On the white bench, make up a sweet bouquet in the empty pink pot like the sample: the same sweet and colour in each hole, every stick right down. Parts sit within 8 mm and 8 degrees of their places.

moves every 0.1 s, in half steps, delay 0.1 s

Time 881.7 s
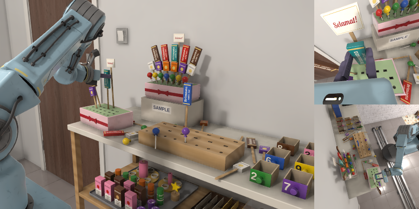C514 R449544540569520570571500430031e449490446

hold
hold
R500500500500500500510
R500500500500500500505
hold
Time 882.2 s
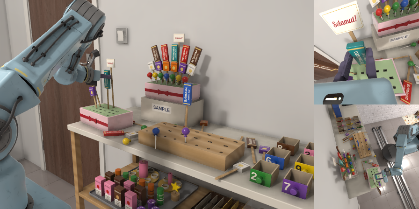C514 R449544540569520570571500430041e449491446

hold
hold
hold
R495498494
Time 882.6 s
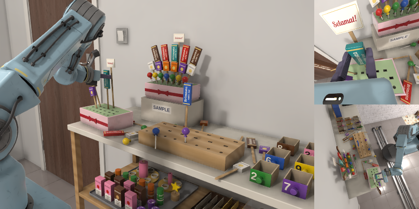C514 R449544540569520570571500430036e449491446

R487496484
R476492474
R469490467
R466484465501492491500
